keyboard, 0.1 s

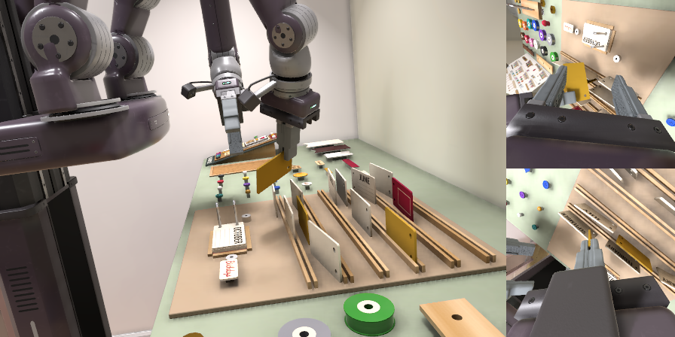R 46 149 722, -10 92 37, 71 33 -62, 2. L -54 123 790, 4 71 -71, -3 71 70, 70. Base. Camera 292, -3 23 97, 99 12 0

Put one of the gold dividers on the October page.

R> a5 w1 i2 e3 j2 x2
